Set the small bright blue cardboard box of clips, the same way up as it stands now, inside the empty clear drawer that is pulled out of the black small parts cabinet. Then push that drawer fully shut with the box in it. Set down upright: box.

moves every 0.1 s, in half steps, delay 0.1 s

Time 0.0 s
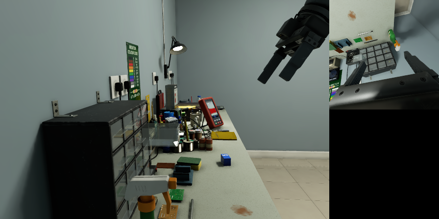C509 R555507381442581494495489401110e673438332

hold
R500504508502498500500
R502510520508494498500
R504522544516488494500
R504534568526482492492
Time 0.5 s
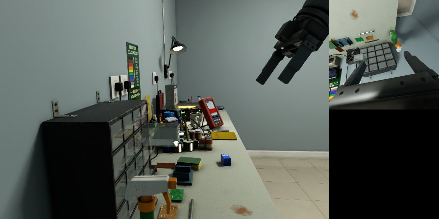C509 R555508384443582495498493400110e672438333

R503546588534478490500
R505550598538474488492
R507552602538472484500
R507552602536472482493
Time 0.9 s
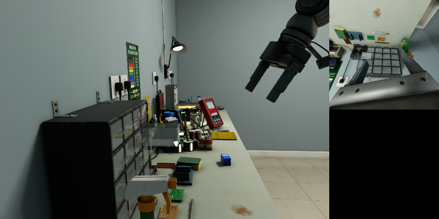C509 R556518403449586506517517403094e663437339

R507554602536472482500
R505554602536470482492
R505554600534470480500
R507556600532472478493
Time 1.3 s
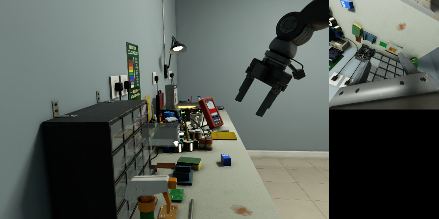C509 R558530425459589519541537417079e652438349

R507556600532472476500
R507556598530470474492
R507556598530470474500
R505558598528470474494
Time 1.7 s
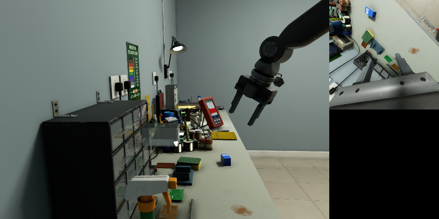C509 R559542446469590531566544438064e640442361

R505560596526470472500
R507562594526470470500
R505562592526472470500
R505564590524472468500
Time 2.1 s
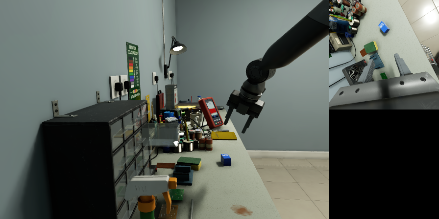C509 R561556467480588543586537464058e627449374

R505568588522472466500
R505570586522472466500
R503572578520474466500
R502570568516476468500
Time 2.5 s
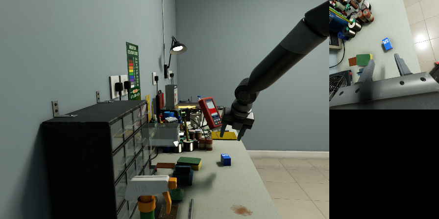C509 R562571486491584553598518489058e613461385

R502558552512482474500
R502540532510488482500
R498520514506492490500
hold
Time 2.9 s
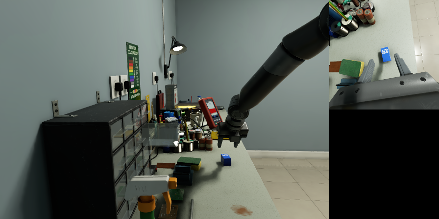C509 R562582496498580559600501502058e602473390

hold
R500502500500502500497
R500510502
R502518506
